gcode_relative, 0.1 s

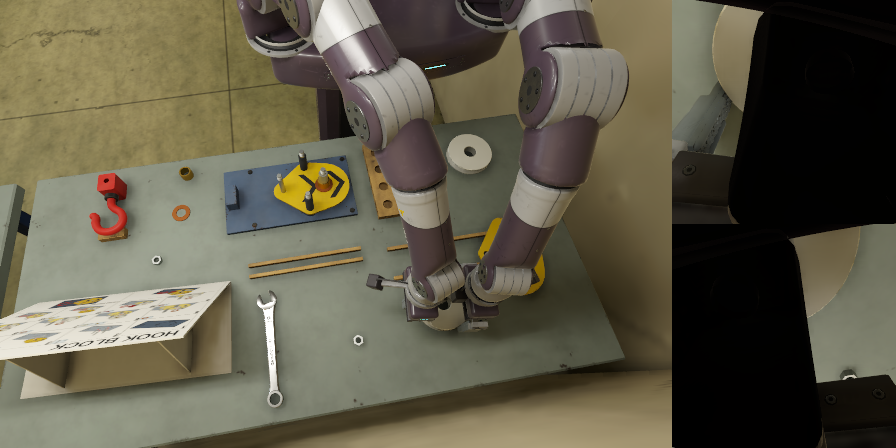R 511 -7 35, -1 -1 -100, 99 -13 -1, 0. L 526 102 35, 1 1 -100, -99 13 0, 94. Base. Camera 641 -181 816, -39 6 -92, 15 99 0

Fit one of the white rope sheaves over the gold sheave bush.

T1 G91 G1 X-12.8 Y-15.4 Z6.4 A0.0 B0.0 C0.0 S0.5
T2 G91 G1 X-12.2 Y-14.6 Z5.4
